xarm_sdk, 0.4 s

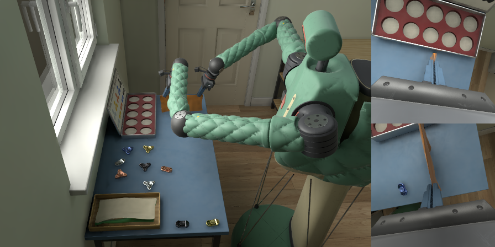R 556 -446 140, 41 8 -91, 19 -98 0, 2. L 752 -407 140, 41 8 -91, 19 -98 0, 2. Base. Camera 427 1175 1217, 10 -77 -63, -99 -14 2
right.set_servo_cartesian([556.0, -446.1, 140.1, -179.9, -25.0, 11.1])
right.set_gripper_position(16)
left.set_servo_cartesian([752.4, -406.6, 140.1, -179.9, -24.9, 11.1])
left.set_gripper_position(16)
base.move(0.0, 0.0, 0.0)

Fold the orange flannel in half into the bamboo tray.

right.set_servo_cartesian([563.0, -433.2, 162.7, -180.0, -24.9, 11.1])
right.set_gripper_position(0)
left.set_servo_cartesian([759.2, -393.3, 162.5, -179.8, -24.8, 11.0])
left.set_gripper_position(17)
